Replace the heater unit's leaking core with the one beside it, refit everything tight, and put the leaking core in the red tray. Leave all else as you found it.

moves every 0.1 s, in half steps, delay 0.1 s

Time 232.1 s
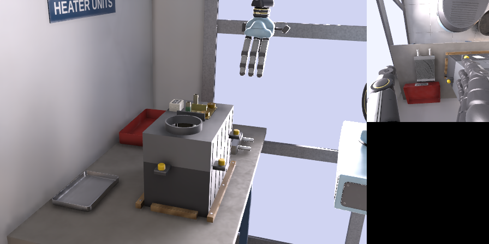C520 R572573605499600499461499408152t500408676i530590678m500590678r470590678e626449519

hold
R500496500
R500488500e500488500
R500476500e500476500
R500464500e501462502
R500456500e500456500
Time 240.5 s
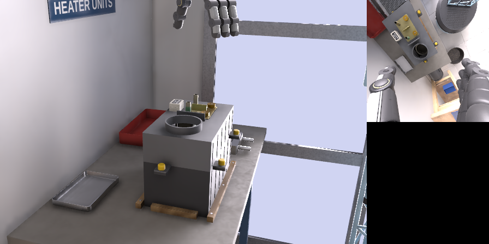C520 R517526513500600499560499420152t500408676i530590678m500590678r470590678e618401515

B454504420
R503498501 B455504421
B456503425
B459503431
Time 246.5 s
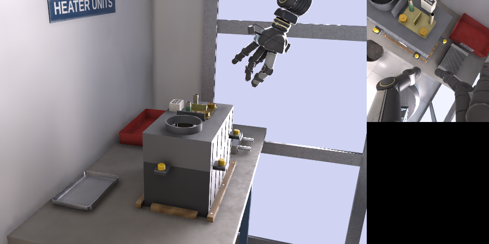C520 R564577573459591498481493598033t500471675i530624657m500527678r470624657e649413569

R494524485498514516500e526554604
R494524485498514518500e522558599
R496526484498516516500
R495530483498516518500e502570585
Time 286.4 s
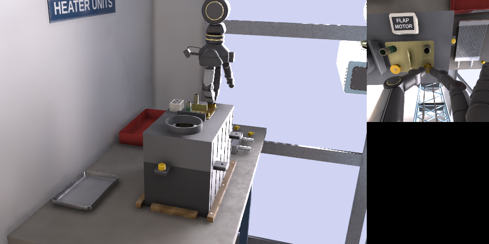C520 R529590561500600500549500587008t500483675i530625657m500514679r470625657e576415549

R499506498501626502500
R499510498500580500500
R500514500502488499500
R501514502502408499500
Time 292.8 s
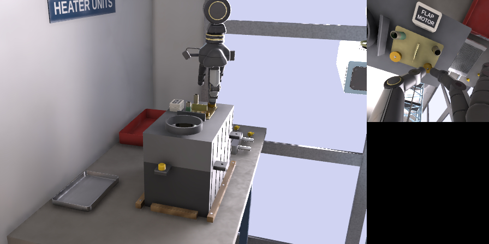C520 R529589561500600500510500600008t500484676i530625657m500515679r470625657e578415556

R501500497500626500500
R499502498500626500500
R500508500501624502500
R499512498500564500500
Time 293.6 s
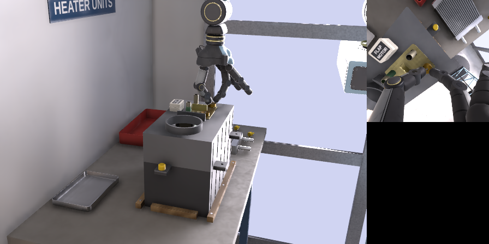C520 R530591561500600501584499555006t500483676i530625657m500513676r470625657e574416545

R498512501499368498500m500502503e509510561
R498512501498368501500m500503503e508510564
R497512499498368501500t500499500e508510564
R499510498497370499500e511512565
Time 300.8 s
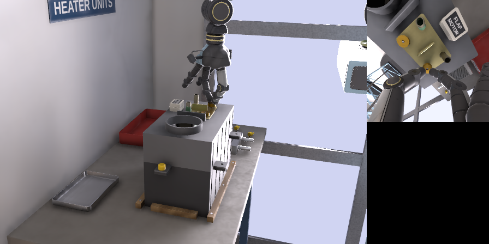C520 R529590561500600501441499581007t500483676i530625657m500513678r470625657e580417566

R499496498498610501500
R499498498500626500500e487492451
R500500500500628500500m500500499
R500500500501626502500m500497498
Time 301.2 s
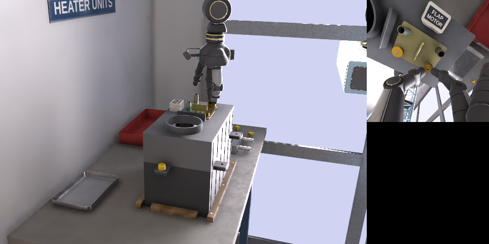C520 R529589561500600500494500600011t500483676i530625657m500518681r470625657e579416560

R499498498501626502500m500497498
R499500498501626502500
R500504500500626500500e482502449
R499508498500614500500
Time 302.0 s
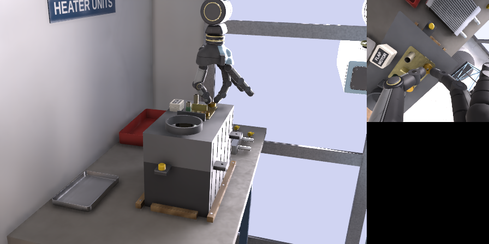C520 R530591561500600500591500542008t500483675i530625657m500515678r470625657e574416545

R498510501499370498500e512508568
R499510503499368498500e511510567
R498510501499368498500t500501501
R500508500498370501500
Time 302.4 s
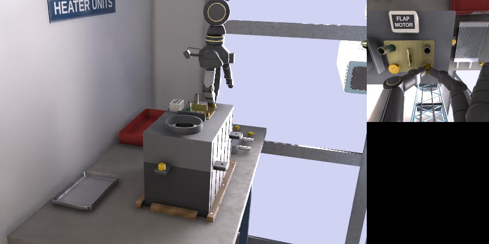C520 R530591561501600501525499597008t500483675i530625657m500514677r470625657e577416556

R500506500498372501500
R500502500499380498500t500500501
R500496500499452498500m500499501e510504530
R500494500498546501500
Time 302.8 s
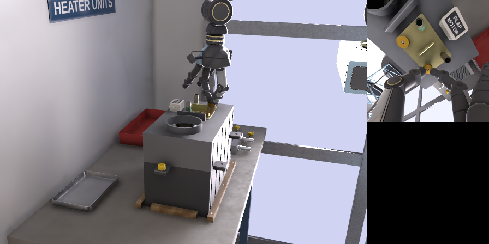C520 R529590561500600501442500582008t500484676i530625657m500515678r470625657e580417566

R500494500499608503500
R499496498501626502500
R499496498500628500500t500500499m500500499e488492447
R499498498500626500500
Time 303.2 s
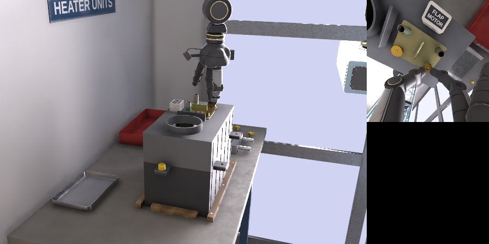C520 R530589561500600500492500600008t500483677i530625657m500515679r470625657e579416560

R500500500501626502500
R499500498501626502500
R499502498500626500500e485502450
R500506500500618500500
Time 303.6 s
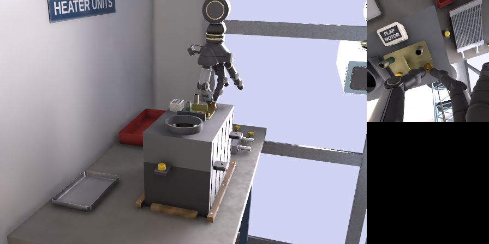C520 R529589561500600500573500568008t500484676i530625657m500515678r470625657e576415549

R500512500500546500500
R500514500502450499500
R501514502502388499500e501508551
R499512503500370500500m500501502
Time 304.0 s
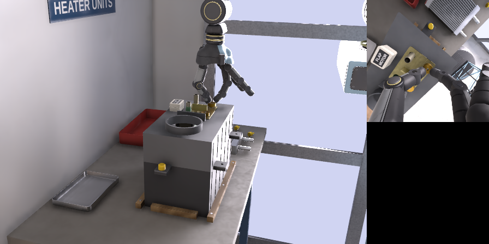C520 R530590561500600500592500540007t500484676i530625657m500514676r470625657e574416545

R498512501498368501500
R498512501499368498500m500502503
R497512499499368498500
R497512499497368499500m500503504e511514567
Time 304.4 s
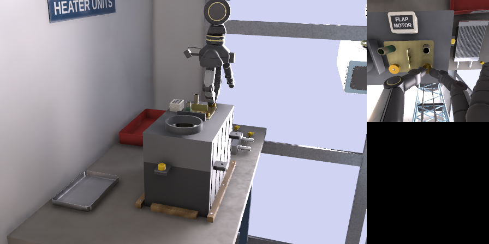C520 R530590562500600501527499596006t500483676i530625657m500513676r470625657e577416556

R499508498497370499500t500500501e515514571
R499504498497376499500e517514571
R499500498498444501500m500504504
R499498498498538501500
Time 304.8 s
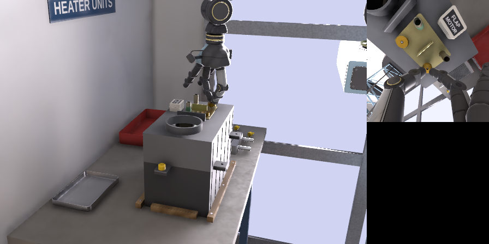C520 R530590562500600501443499582007t500483676i530625657m500514678r470625657e580417567

R501496497498604501500
R499498498498624501500m500503501
R498498501501626502500m500501499e487492451
R500498500501626502500t500500499
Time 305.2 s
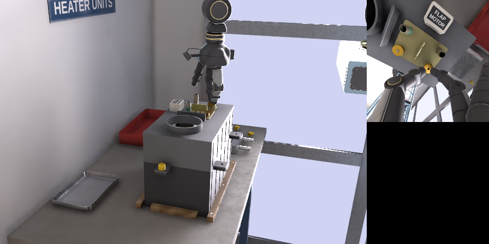C520 R530589561500600500490500599009t500483676i530625657m500516681r470625657e579416561

R499500498501628502500m500499498
R499500498500628500500m500499499
R499502498500626500500m500499499
R499506498501624502500
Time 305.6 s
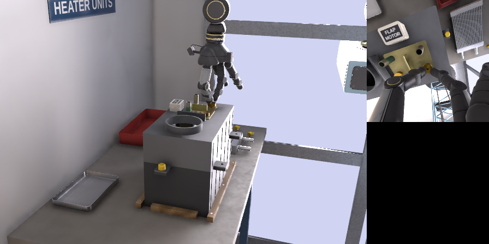C520 R529589561500600500572500570009t500483676i530625657m500515679r470625657e576415550

R500508500501590502500
R500504500500542500500
hold
Rm500499500
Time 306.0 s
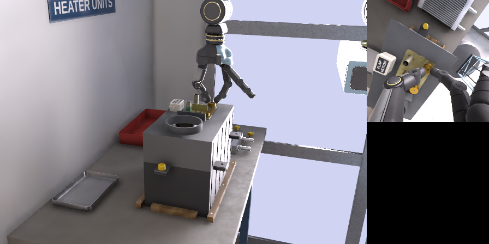C520 R529590561500600500599500514009t500483675i530625657m500515678r470625657e574416542

hold
hold
R500506500500450500500e501502525
R500510500500402500500
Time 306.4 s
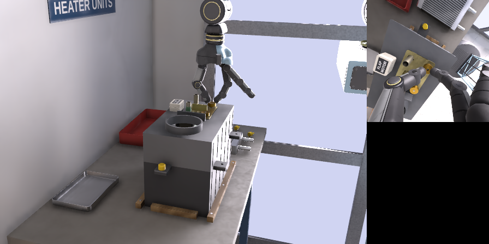C520 R529590561500600500599500514009t500483675i530625657m500515678r470625657e573416542

R501510504500374500500m500499500e508506559
R500510504500372500500e509508561
R497510503500370500500t500500501e509508561
R494510502500370500500e509510561
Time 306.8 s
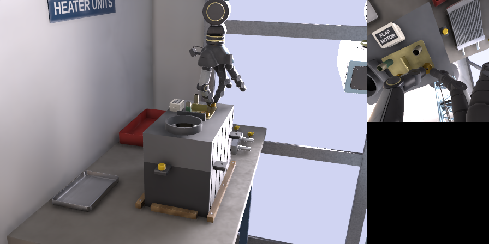C520 R530590561500600500562500579008t500483675i530625657m500514677r470625657e576416552

R498510501500370500500e511512560
R500510500499372498500t500499501e512514562
R500506500499376498500e514514561
R498502501499384498500
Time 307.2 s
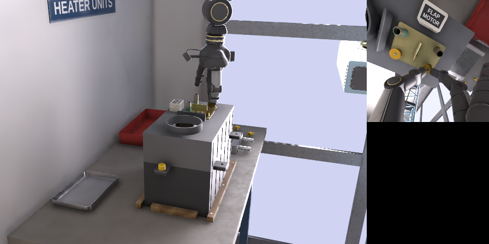C520 R530590561500600501477499597007t500484675i530625657m500515678r470625657e579417563

R500500500500418500500t500498501
R502502499500462500500
R502502499
Rm500498500
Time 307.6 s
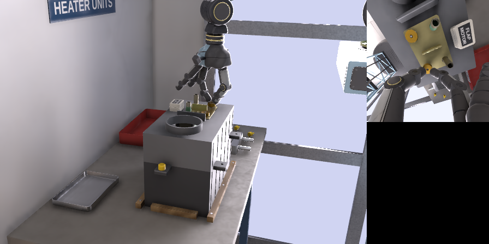C520 R529590561500600501428499569008t500484676i530625657m500515678r470625657e581418570

hold
R502500499498514501500t500496500m500501500
R502500499498546501500t500492500m500505500
R502498499500576500500t500489500m500510500
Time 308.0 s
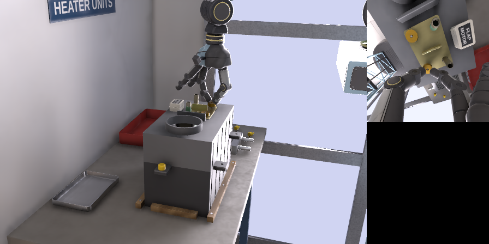C520 R529590561500600500430499571010t500483676i530625657m500515679r470625657e581418570

R500496500500586500500t500489500m500512500e491492467
R498496501500578500500t500490500m500511500
R501500502500562500500
R500504500500548500500
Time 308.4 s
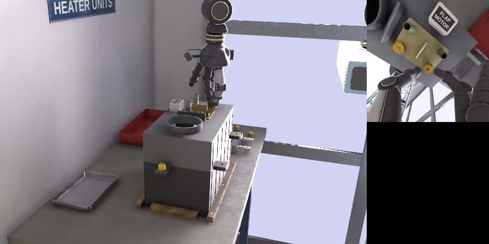C520 R529590561500600500477500597033t500471676i530625657m500527678r470625657e580416564

R499504498500534500500
R500506500500522500500
R500508500500510500500
R500508500
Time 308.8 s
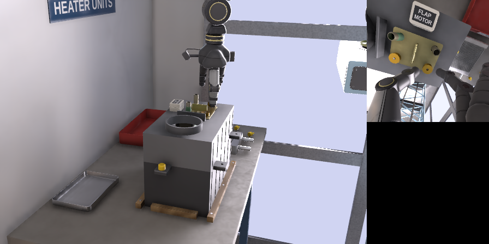C520 R529590561500600500504500600040t500467676i530625657m500530679r470625657e578417560

R500508500
R501510502
R500510500
R500508500
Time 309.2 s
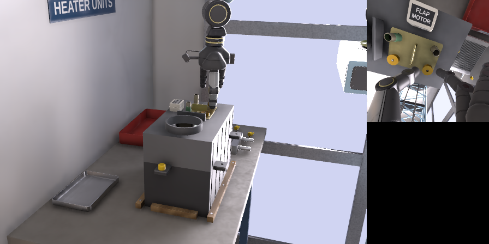C520 R530592561500600500505500600040t500467676i530625657m500530679r470625657e576418560

hold
R500502500
hold
hold
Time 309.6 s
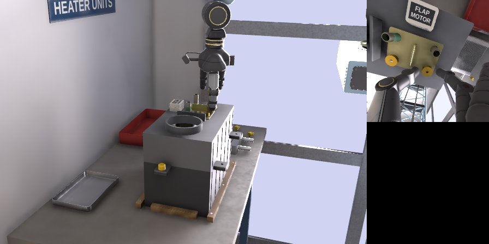C520 R529593561501600500505500600040t500467676i530625657m500530679r470625657e575418560

Rt500502500m500498500
Rt500506500m500494500
hold
Rt500506500m500494500
Rt500506500m500494500
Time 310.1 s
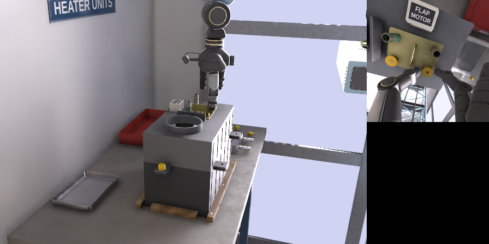C520 R529593561501600500505500600030t500472676i530625657m500525679r470625657e575418560

Rt500506500m500494500
Rt500501499m500494499
Rt500505498i500499501m500493497r500499501
Rt500509497i500496504m500487495r500496504
Rt500514495i500492507m500482492r500492507
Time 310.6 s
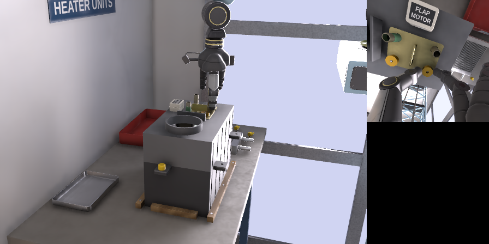C520 R529593561501600500505500600024t500474676i530625657m500522679r470625657e575418560

Ri500491507m500482493r500491507
R500500500500482500500i500492507r500492507
R500498500500460500500i500492506r500492506
R500496500500462500500i500492505r500492505
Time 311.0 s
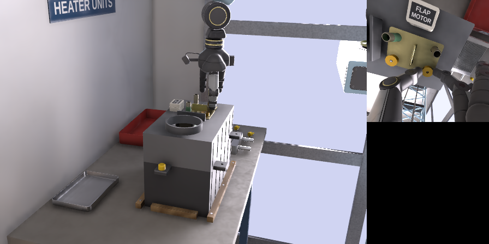C520 R529594561501600500501500600022t500475676i530615665m500521678r470615665e575419561

Ri500492505r500492505
R500494500i500494504r500494504
Ri500493504r500493504
hold
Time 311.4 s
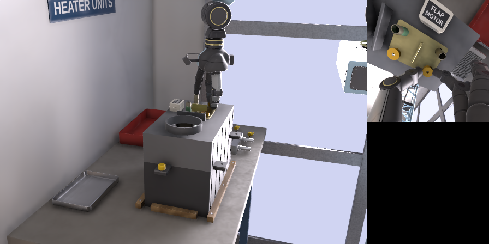C520 R529593561500600500484500599021t500476676i530606671m500520678r470606671e576419562

R503498501
Ri500497501r500497501
R500498500
R500486500i500497501r500497501
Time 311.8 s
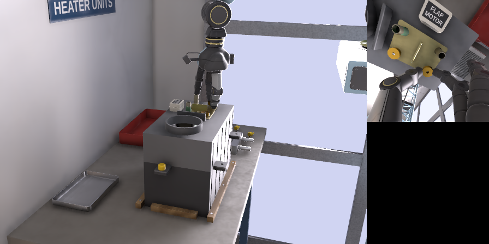C520 R529593561500600500484500599021t500476676i530600674m500520678r470600674e577418562

R500472500i500496502r500496502
R497448499500496500500
R490430497500492500500e555466502
R461426489500470500500e545476510
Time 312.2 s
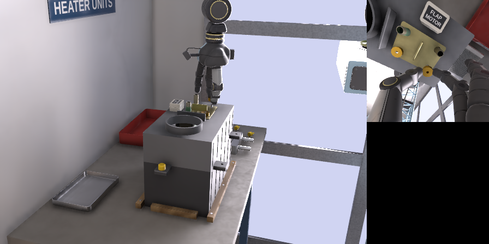C520 R529587561500600500483500599021t500476676i530596676m500520678r470596676e581415562

R429436479500442500500
R400464471499420498500
R388494467499410498500
R386522468499408498500
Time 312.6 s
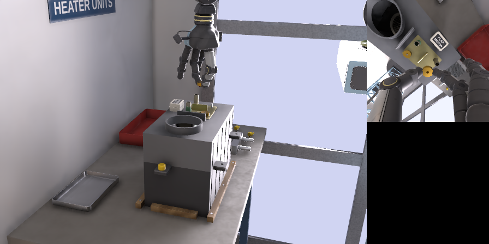C520 R517575558500600501450500587021t500476676i530595676m500520678r470595676e586413564

R385534466500408500500e421578546
R389542464500408500500
R392546467500410500500
R393552469500412500500
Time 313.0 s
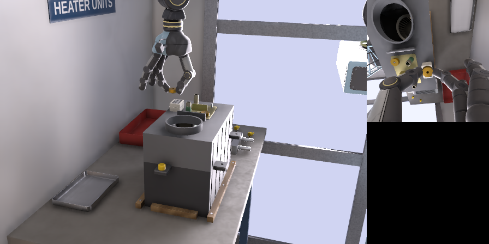C520 R494580551501600500408501539021t500476676i530595676m500520678r470595676e570428573

R395556468501414502500
R397560468501416502500e424606519
R401564468501418502500e429610515
R405570471501420502500
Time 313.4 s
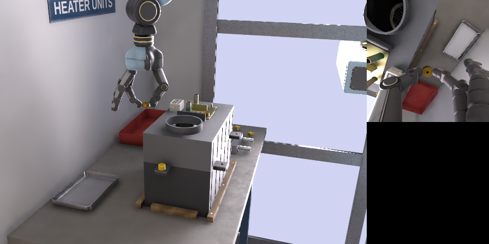C520 R473591545501600500402501479021t500476676i530595676m500520678r470595676e554448578

R409578471501424502500
R415584471501428502500
R421590475501434502500
R429596479501440502500e451620479
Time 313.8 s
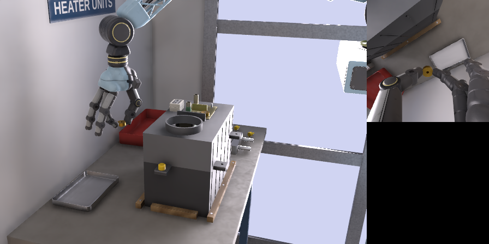C520 R454606539501600500427501432021t500476676i530595676m500520678r470595676e540472578

R438602479501446502500e456622476
R448610482501456502500
R458614486501464502500
R473614491501476502500
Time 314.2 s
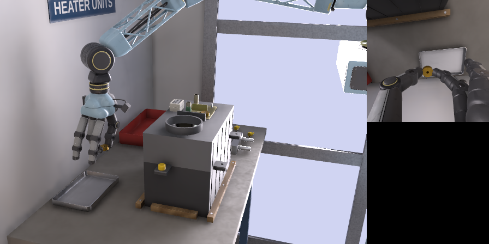C520 R441625535501600500458501409021t500476676i530595676m500520678r470595676e531497573

R484608493499486503500
R492588497500494504500e492570486
R499566496
R500546500
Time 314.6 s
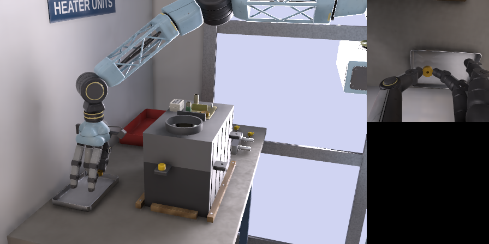C520 R436647534501600500469500405021t500476676i530595676m500520678r470595676e528516567

R502536499501500502500
R502524499
hold
hold
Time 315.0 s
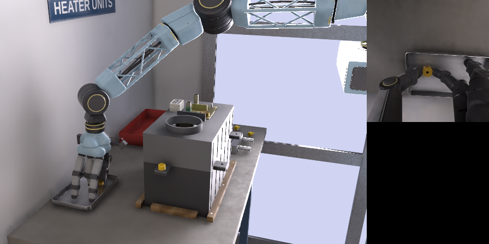C520 R436654534500600500470500405021t500476675i530595677m500520677r470595676e527521565

Rt500507498m500489497
Rt500501500m500498500
Rt500499500m500501500
hold
Rt500499500m500501500
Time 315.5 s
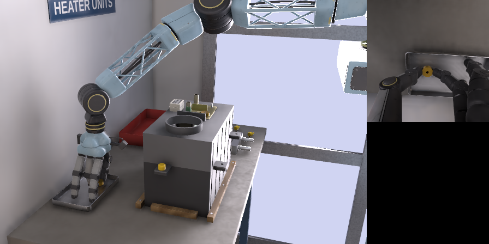C520 R436654534499600500470500405023t500475675i530595677m500521677r470595676e527521565

Rt500498500m500501500
Rt500495500m500505500
Rt500491501i500513493m500509501r500513493
Rt500490501i500517491m500511501r500517491
Rt500490501i500517490m500511502r500517490
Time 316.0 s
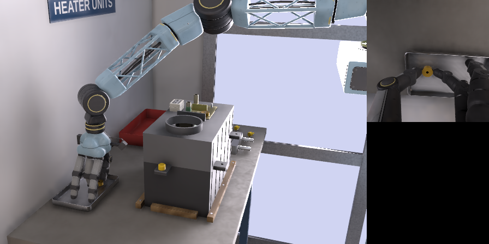C520 R436654534499600500470500405029t500472675i530601673m500524676r470602673e527521565

R500502500t500491501i500514490m500510502r500514490
R500488500t500494501i500514489r500514489
R502464499t500502500i500510492m500499500r500510492
R502432499t500509498i500500499m500487497r500499500
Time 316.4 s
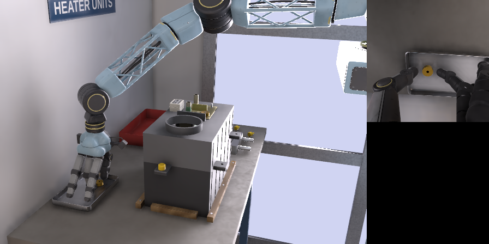C520 R436652534499600500470500405046t500464676i530621660m500533678r470621660e527520566

R503408501t500514497i500494505m500480495r500494505e509432522
R503392501500502500500t500500501i500503497m500502501r500503497e511422523
R507382502499504498500t500497502r500506495e517416526
R515376500499506498500
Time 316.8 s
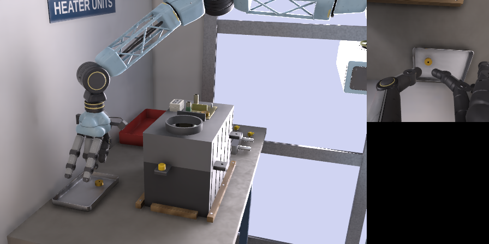C520 R437634534499600501469500405028t500472675i530621660m500522676r470621660e529507569

R522378502499510498500i500502498
R530382501499512498500t500499500
R539386502499516498500e538402526
R552390505499520498500e543402528
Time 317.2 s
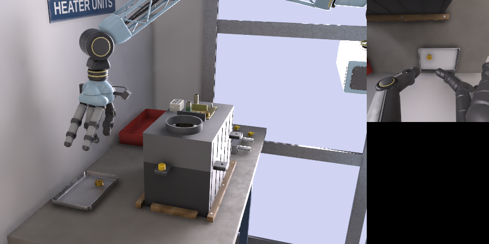C520 R442609534499600501463500407038t500468676i530625657m500529678r470625657e534487574

R565398507499524498500e552398527
R579408505499530498500e556394523
R592422504499534498500e562396521
R604438506499540498500e567398517
